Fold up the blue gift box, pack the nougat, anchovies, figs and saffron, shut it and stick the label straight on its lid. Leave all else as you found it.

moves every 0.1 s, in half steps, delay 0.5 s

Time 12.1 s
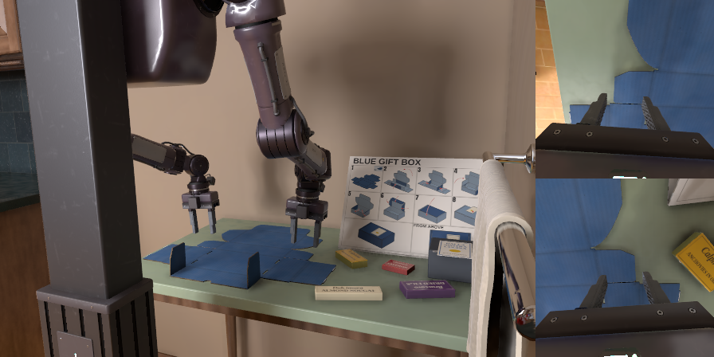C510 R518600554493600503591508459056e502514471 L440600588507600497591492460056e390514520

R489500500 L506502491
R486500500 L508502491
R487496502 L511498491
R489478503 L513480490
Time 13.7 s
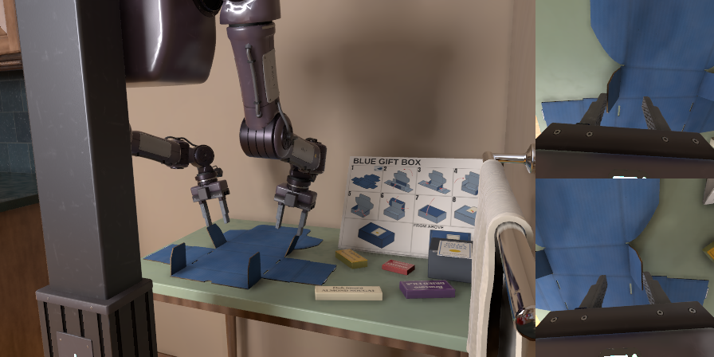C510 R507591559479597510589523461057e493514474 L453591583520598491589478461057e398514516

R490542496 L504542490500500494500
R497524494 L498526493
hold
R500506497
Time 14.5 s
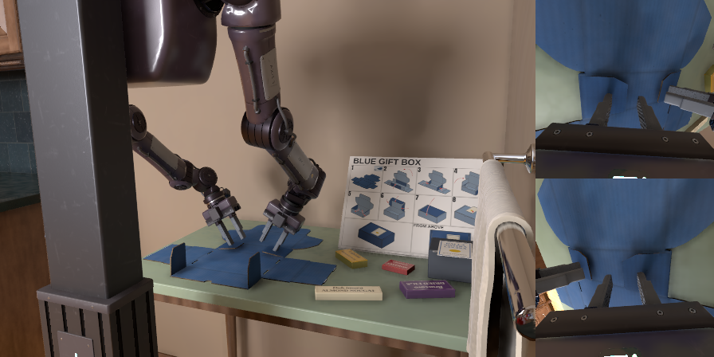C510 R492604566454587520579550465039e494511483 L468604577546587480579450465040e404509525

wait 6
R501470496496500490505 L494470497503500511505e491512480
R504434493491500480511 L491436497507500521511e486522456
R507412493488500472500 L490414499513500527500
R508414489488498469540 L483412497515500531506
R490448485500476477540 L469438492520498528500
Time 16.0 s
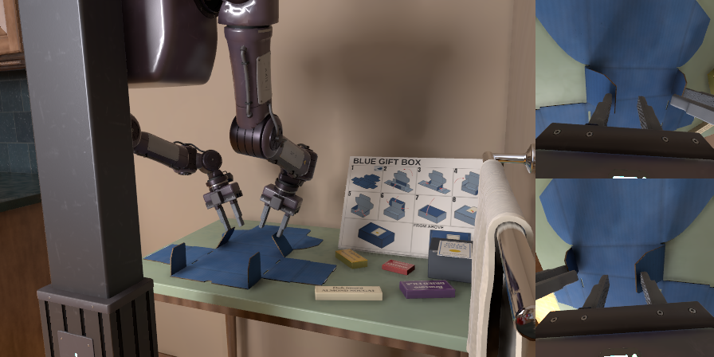C510 R493593565466593515585537463050e488514477 L466593577534593485585463463041e402513517

R460526472520434497500 L444498432528498502500
R463524472517438497500 L446502415525500497500
R461520474517440497500 L453504405524500493500
R463514478517444497500 L457508406521500490500
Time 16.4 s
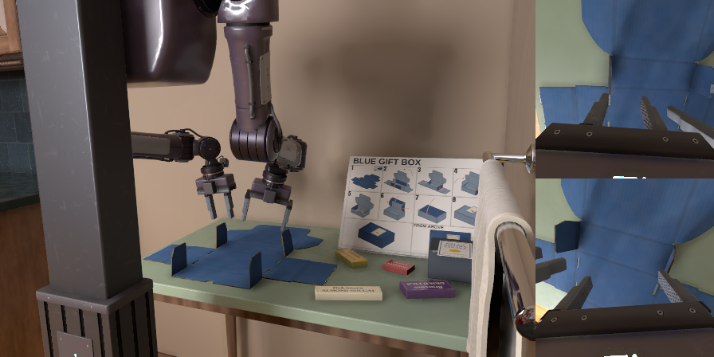C510 R488587561475596513596526493106e489516471 L457584574515599504591488460051e390517508

R466510481515450495500 L457508414518500490500
R467510482515452495500 L459508422517500491500
R464514479517446497500 L460508426517500494500
R464514477518444495500 L466506434515500495500
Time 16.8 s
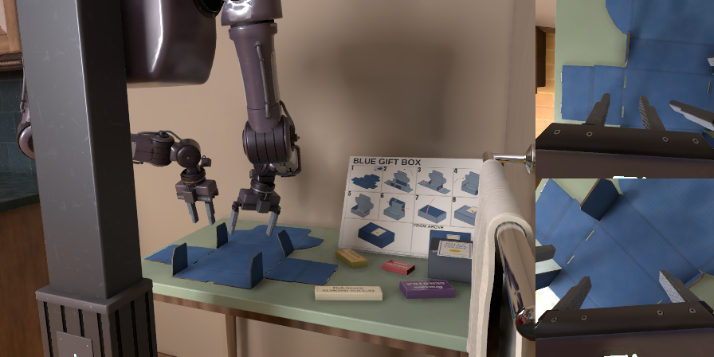C510 R479592556473595514588519544110e495516466 L445583560511596525592500460047e360514506

R477508483511464497500 L479502461510500496500
R493502493504488499500 L493500485
R499498499500498500500
hold
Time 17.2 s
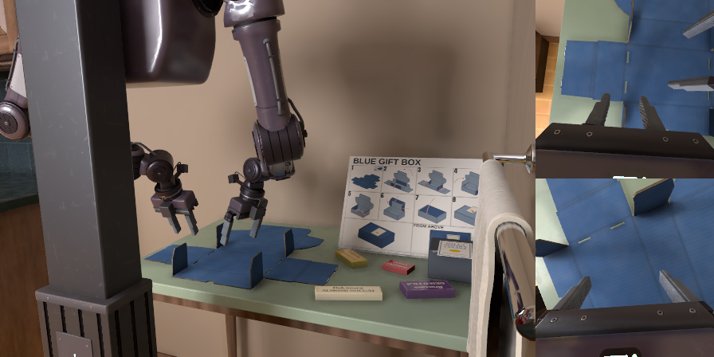C510 R470595551470594514559507580110e500516465 L435585539518590541592500460047e344502518

hold
R501500499
hold
hold
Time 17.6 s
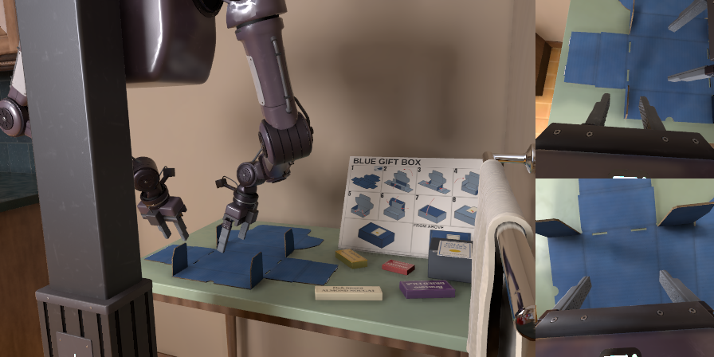C510 R466597549469594514540500592110e503516464 L431586532521586546591500459047e344501520

L501500496
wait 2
L501498499
hold
R501516496 L503514497e510504504
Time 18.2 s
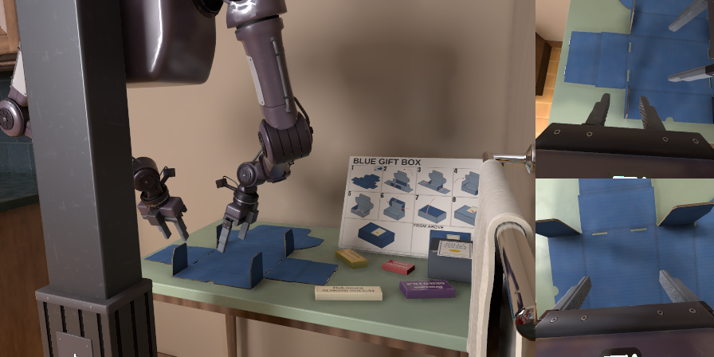C510 R466597549469594514540500592110e503515465 L431586533520587546591500460047e344502520

R504550496500498500500 L506542494501498501500
R507564496 L507556496
R506548497 L503550497
R501528499 L500532497
R500512497 L499512496
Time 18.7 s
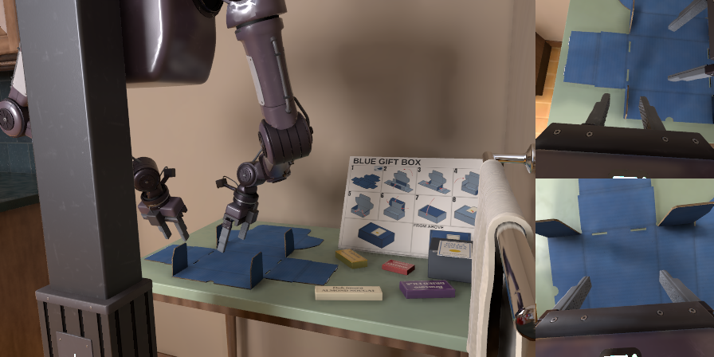C510 R466597549469594514540500592110e503515465 L432586532520587546592500460047e344502520

R501512496500500500500
hold
L501500501500500500460
L500500500500500500460
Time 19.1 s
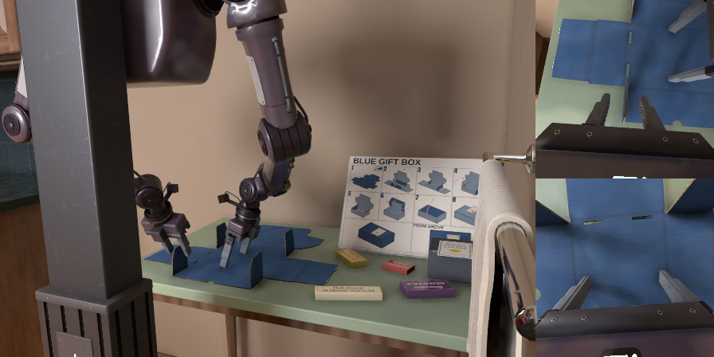C510 R467608549469594514539500592109e503515468 L433597532519586546592501461047e348505518

L500498500500500500460
hold
L501498499500500500462
hold
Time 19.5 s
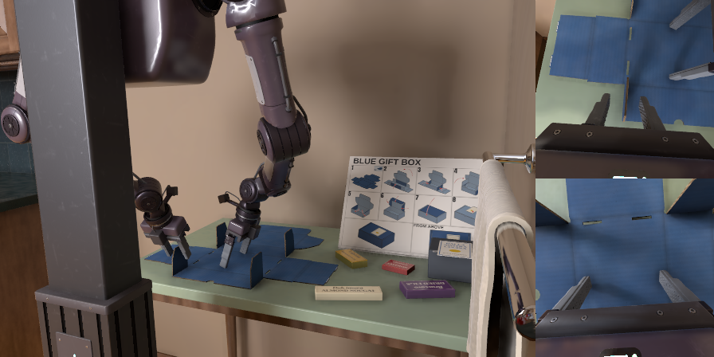C510 R467608549468594514539500592110e503515469 L432598532520586546592500460047e349506518

hold
L500500500
hold
hold
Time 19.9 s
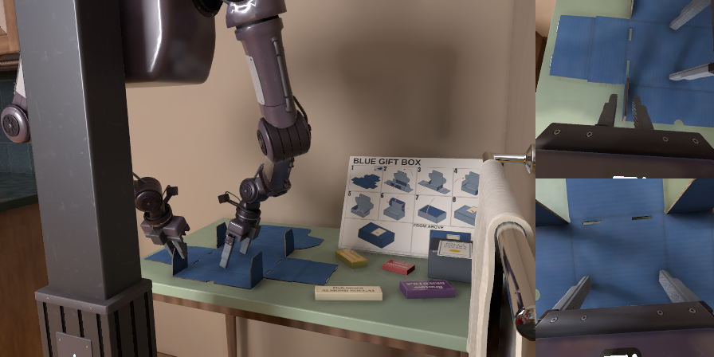C510 R467608549468594514539500592110e503515469 L432598532520586546592500460017e349506518

L503498506492500503500
L507492513479500507500
L512490520472500512500
L515488525472500512500
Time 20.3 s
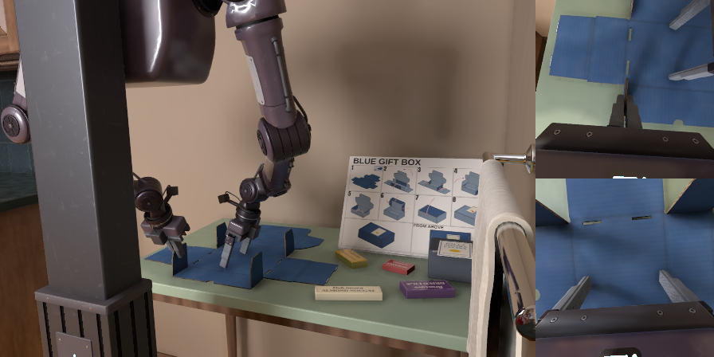C510 R467608549468594514539500592110e503515469 L433598532520586546592500460003e349506518

L516490529472498512500
R498512493 L516490532472496512500
L516494535473496510500e572544439
L515498537473496510500e593540453
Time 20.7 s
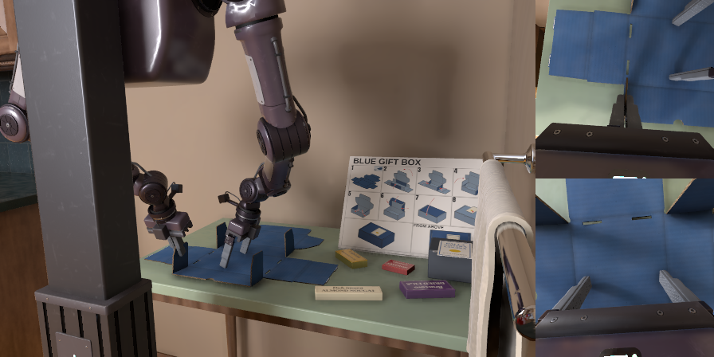C510 R467608549468594514539500592110e503515469 L433597533516591539592500460002e347505517

L515502537473494510500e607534470
L513506535472494512500
L513512535473494513500
L513518535475494512500
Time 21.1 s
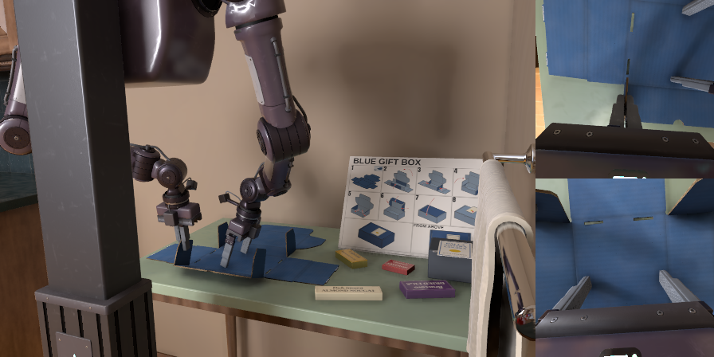C510 R467608550468594514540500592109e503515469 L435595538504599512591501459002e352510505

L512524531475494512500
L509528525476496513500
L507532521476496513500
L505536515475496512500
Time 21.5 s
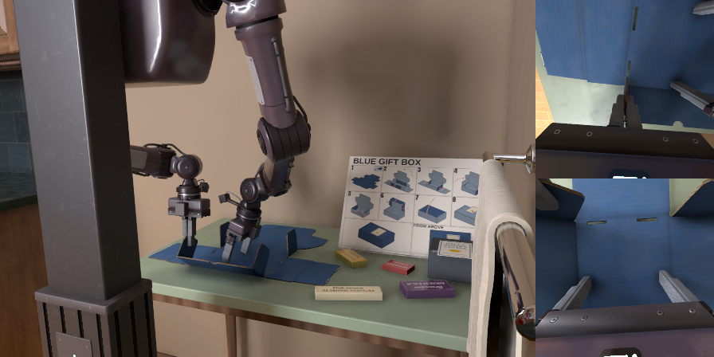C510 R467608550468594514540500592109e503515469 L437595543496599491591500459003e377518495

R496498490499500499460 L502530507482496510500
R497472489499500499460
R498438487500500500460
R500412483
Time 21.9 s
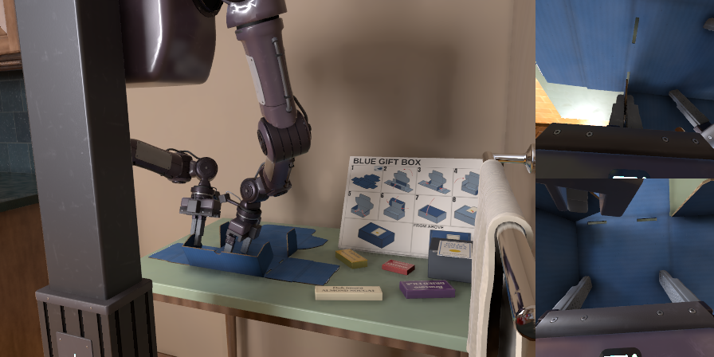C510 R467608550468594514540500592109e503515469 L440597550485592465591500459003e397517506

R494412469
R488422452500498500460
R479446435 L496514490
R470474421e492502428
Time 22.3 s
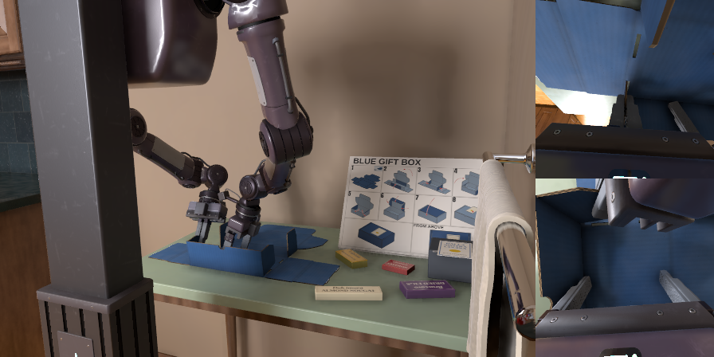C510 R467604549469594513540500592110e503515467 L441600553480585452592500461002e404511520

R469508431
R475540462
R481558488
R486560503
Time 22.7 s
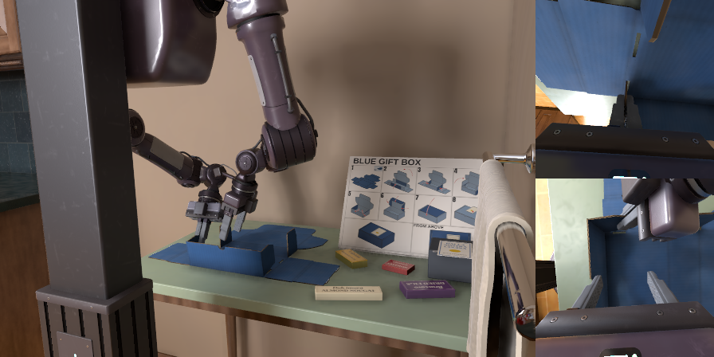C510 R466588542469594514539500592072e504516457 L441600552480586454592500460002e404512520

R490542504
R494518500
hold
hold
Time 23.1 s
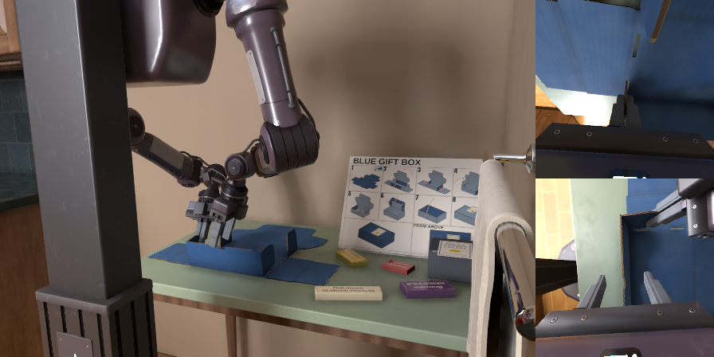C510 R459590529469594513539500592060e504516445 L441600552480586454592500460002e404511520

R499498499500500500460
R500500500500500500460
R499500501500500500460
hold
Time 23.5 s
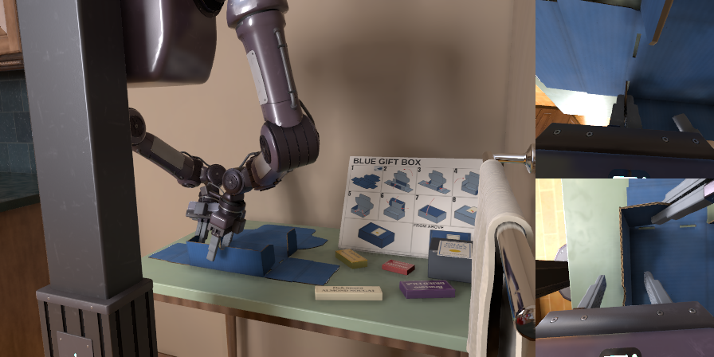C510 R458598530468594513539500592060e504516447 L441600553480586453592500460002e404511520

R499498499500500500460
R500498497500500500464
hold
R500500500
hold
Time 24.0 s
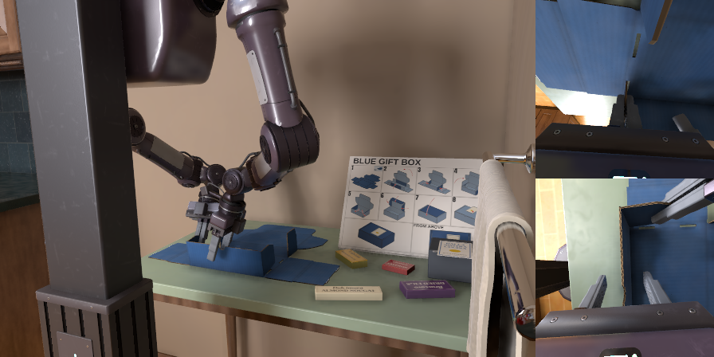C510 R458598530468594513539500592051e504516447 L441600552480586453592500460002e404511520

L497506494504500499500
hold
hold
hold
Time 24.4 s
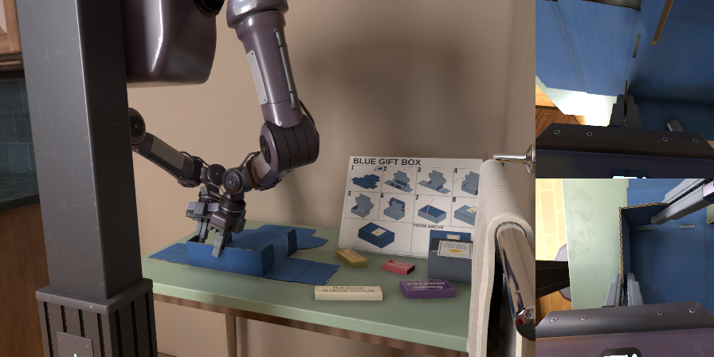C510 R458598530468594513539500592008e504516447 L441600552480586453592500460002e404511520

R500502500
hold
hold
hold
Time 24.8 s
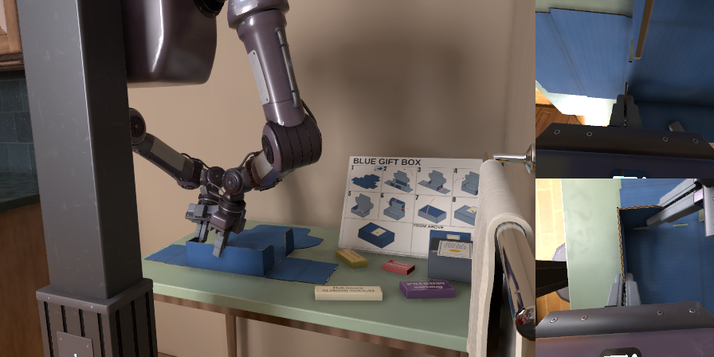C510 R458598530469594515539498592003e505516446 L441601551479585452592500461002e404511521

L499502499506500497528
hold
hold
hold
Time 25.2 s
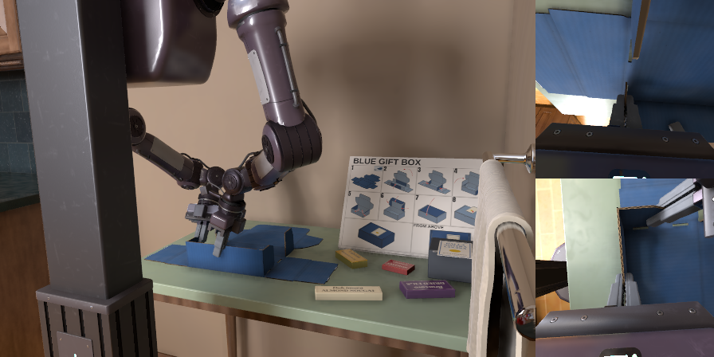C510 R458598530469594515538498592003e505516446 L441602551479585452592500461002e404511521

hold
R499502499
hold
hold
hold
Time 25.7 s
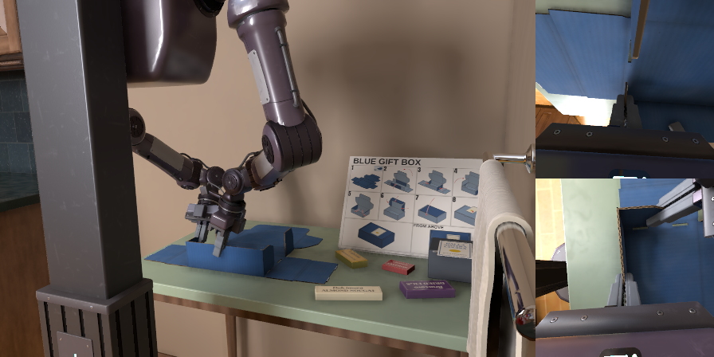C510 R458598530469594515538498592003e505516446 L441602551480586452592500461002e404511520

hold
L501490501510500496540
L501474504527500490540e469524448
L500462506539500485540
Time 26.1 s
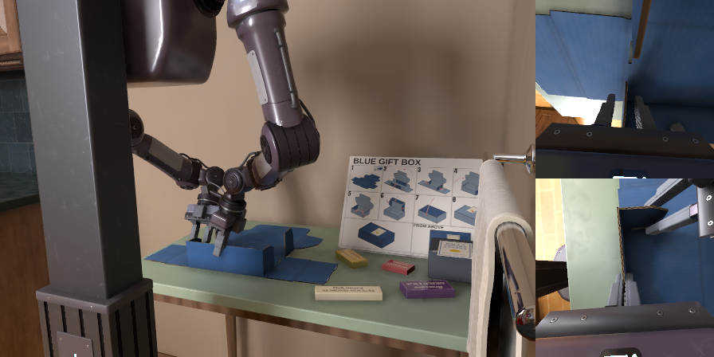C510 R458598530468594514539499592002e505516447 L441602551480586454592500461030e403512519

L500450511543516478540
L506442520543536475540
L513444527535552475540
L518452536525562480540
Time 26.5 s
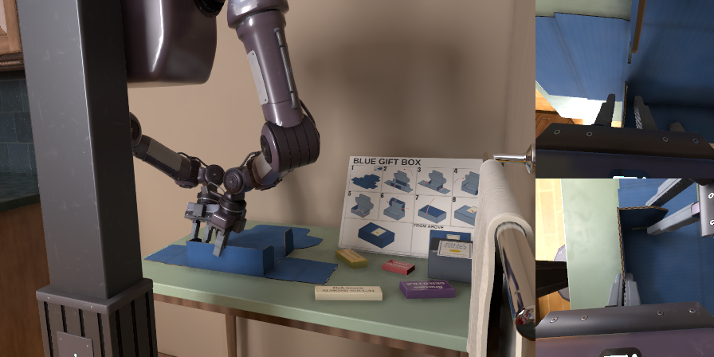C510 R458598530468594514539500592002e505516447 L441600552482590459592500461030e402513517

L521466545511568488527
L524482550497574494500
L524490550490574499500e559486554
L522492549489574500500e563482544
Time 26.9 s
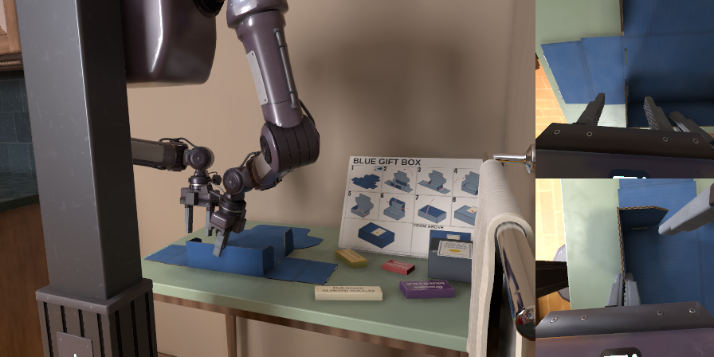C510 R458598530468594514539499592002e505516447 L442591555493599488586500449063e388518504

L522494546489576500500e556476551
L522494549492576500500e545466569
L521500551492574500500
L519508549492568500500
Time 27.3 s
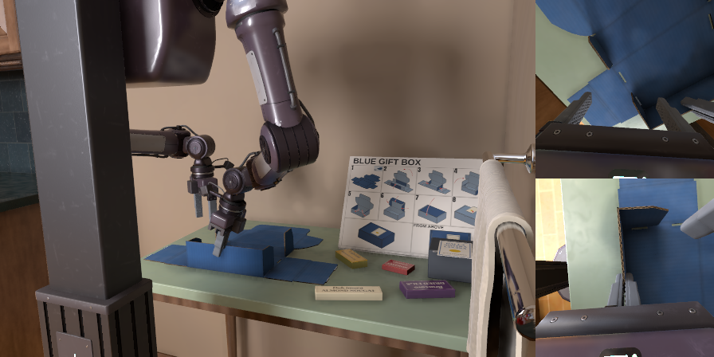C510 R458598530468594514539500592002e505516447 L447583566501600498543498410104e385516513

L511526535494544500500
L503546517
L499538504
L499514499501500499500
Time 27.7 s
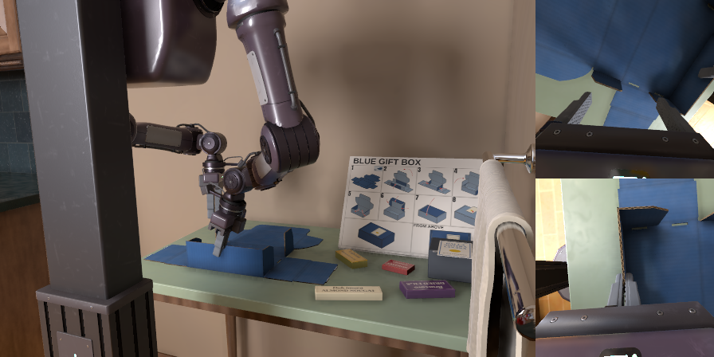C510 R458598530468594514539500592002e505517447 L452582577497599490487490401104e397511525

L500500497
hold
hold
hold
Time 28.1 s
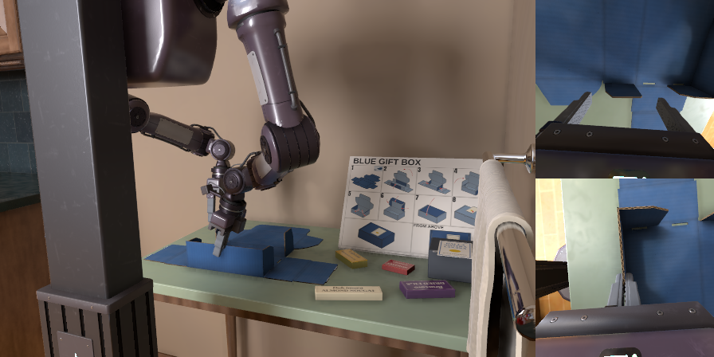C510 R458598530468594514539500592002e505517447 L454590584494599487461485409104e402502539

hold
L496498499
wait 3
L497526494500498500500
L494552489
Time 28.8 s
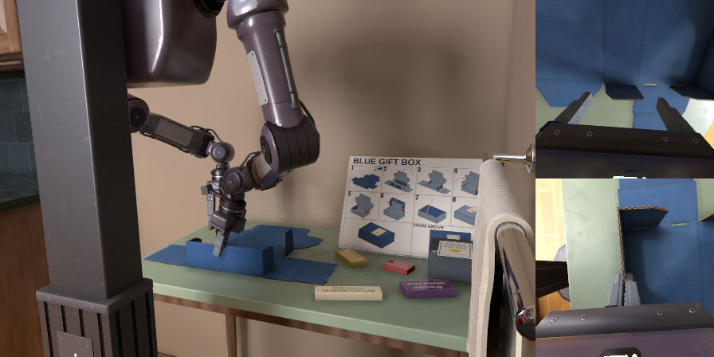C510 R458598530468594514539500592002e505516447 L455590584494599487461486409104e402501539

L491548483
L491528480
L490506476
L491488478500500500495
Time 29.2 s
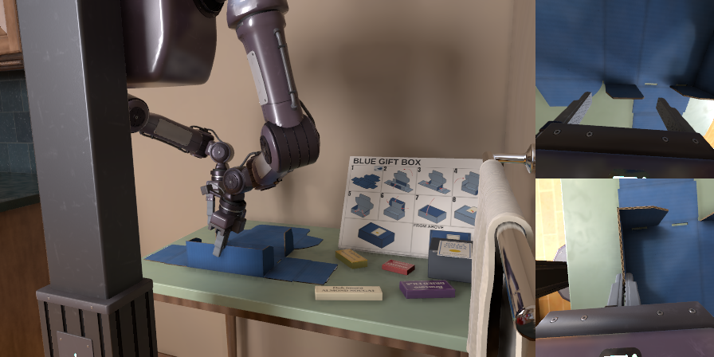C510 R458598530468594514539500592002e505516447 L454591584495599487461486409104e402502539

L490478482
L490474482500500500482
L491474480
L491474478499500501472
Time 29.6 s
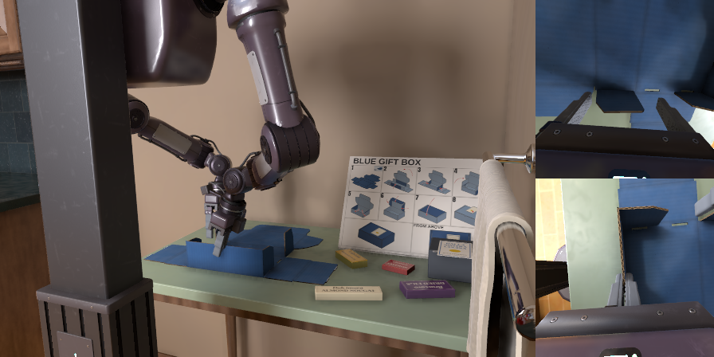C510 R458598530468594514539500592002e505516447 L453600580494599487462486409104e402502538

L490478476
L491482478497500500488
L491486480
L493488482499500501497
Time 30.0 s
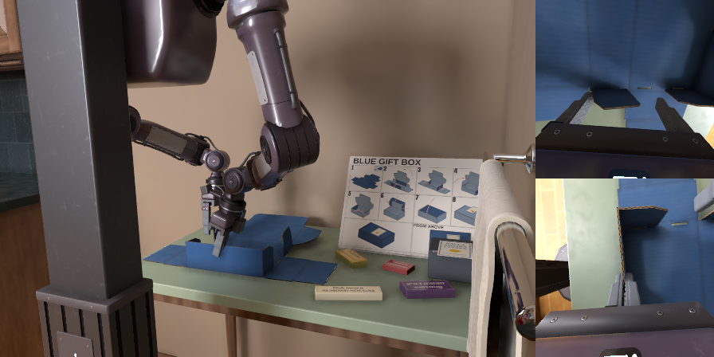C510 R458598530468594513538500592002e505517447 L451596578495599488462487408101e397506535

L493490479
L493490479e504510476
L491494475e504512470
L490498470e501512470
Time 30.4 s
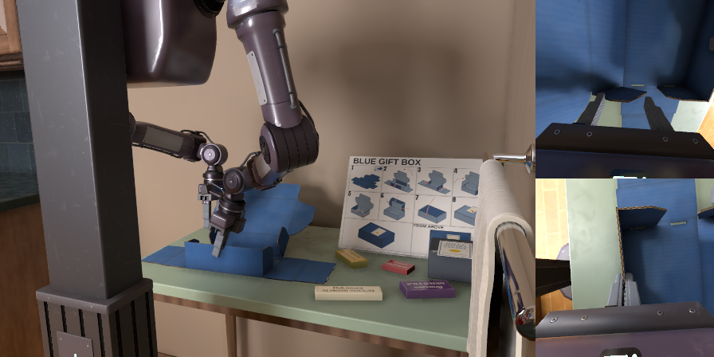C510 R458598529467594512537501593002e504517448 L450590574495599488462487408063e395509531

L487502468e499514466
L484506465e496516460
L484510462e495514459
L484514462e491512463
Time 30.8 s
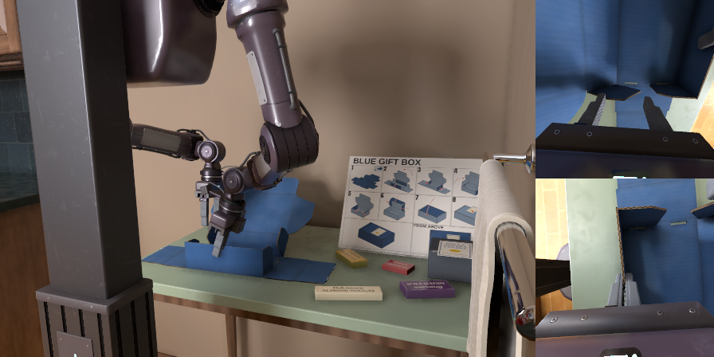C510 R458598529467594512537501593002e504516448 L448588571495599488462487408060e394511527

L485520463e487508473
L485524466497500500500
L490526479506500497500
L496530490514500494500
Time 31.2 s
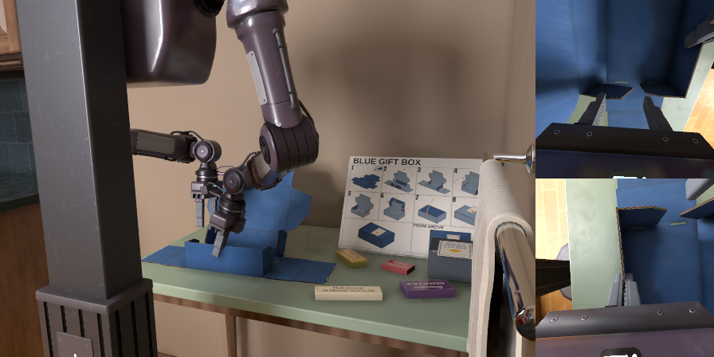C510 R458598529468594512537501593002e504516448 L446587565495599489462488408060e393514518

L496532496514500494500
R501502504501504499523 L494534497508500497500
L496530501
hold
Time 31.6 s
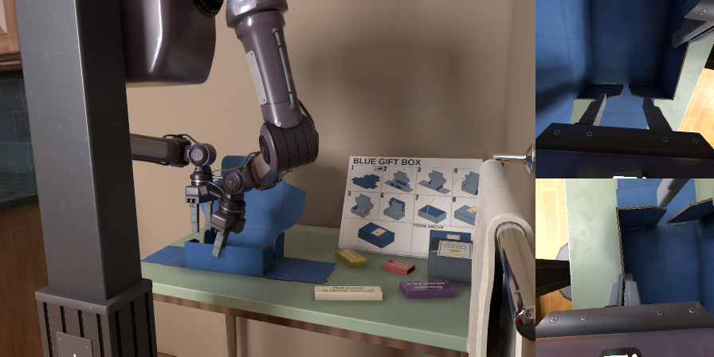C510 R458598529468594513537500593002e504516448 L444589558496599490462490408059e389517511

R503502500497502500500
hold
hold
R501496501
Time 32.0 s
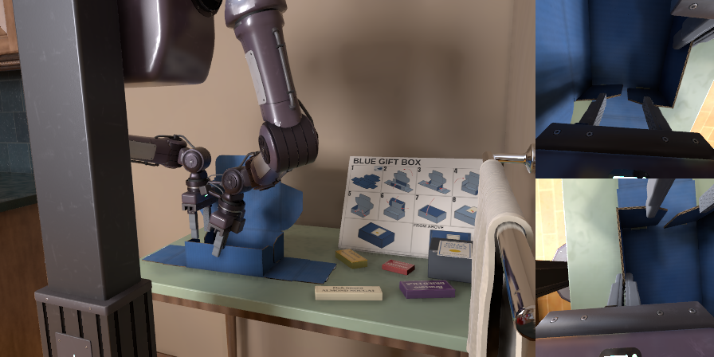C510 R458598530468594514538499592002e504516448 L444591557501600501461502408058e376516512

R510474498
R523452494500502500536
R539438494497510500500
R554440491493522499500
